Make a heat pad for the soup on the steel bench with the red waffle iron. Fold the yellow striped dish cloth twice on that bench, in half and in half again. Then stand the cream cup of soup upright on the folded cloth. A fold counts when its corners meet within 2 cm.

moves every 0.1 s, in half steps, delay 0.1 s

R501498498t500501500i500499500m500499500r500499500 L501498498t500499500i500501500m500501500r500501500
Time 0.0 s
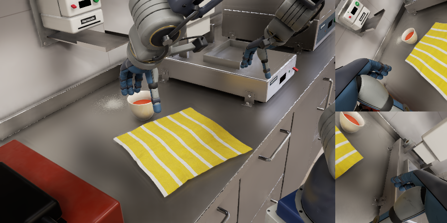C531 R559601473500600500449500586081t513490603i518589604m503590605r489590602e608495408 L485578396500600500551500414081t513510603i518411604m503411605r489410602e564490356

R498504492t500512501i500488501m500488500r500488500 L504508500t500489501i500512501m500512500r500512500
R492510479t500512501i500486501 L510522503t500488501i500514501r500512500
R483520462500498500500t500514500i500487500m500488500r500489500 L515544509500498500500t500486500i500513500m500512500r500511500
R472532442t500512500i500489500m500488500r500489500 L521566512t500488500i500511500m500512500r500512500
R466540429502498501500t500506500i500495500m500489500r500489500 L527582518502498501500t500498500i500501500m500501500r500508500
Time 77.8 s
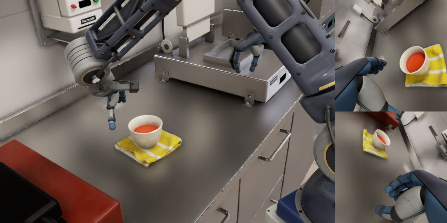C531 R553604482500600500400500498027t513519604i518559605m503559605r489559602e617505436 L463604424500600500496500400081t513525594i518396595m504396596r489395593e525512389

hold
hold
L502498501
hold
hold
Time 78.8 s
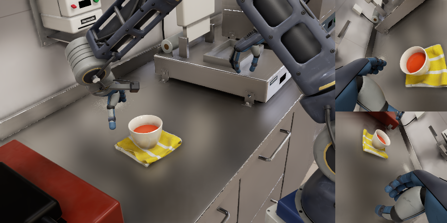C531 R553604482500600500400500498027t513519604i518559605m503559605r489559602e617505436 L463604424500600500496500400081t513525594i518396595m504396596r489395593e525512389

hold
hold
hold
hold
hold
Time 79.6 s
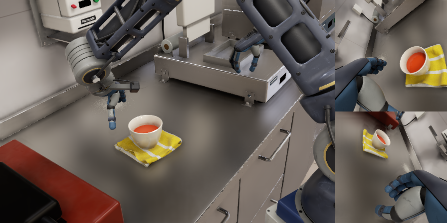C531 R553604482500600500400500498027t513519604i518559605m503559605r489559602e617505436 L463604424500600500496500400081t513525594i518396595m504396596r489395593e525512389

done
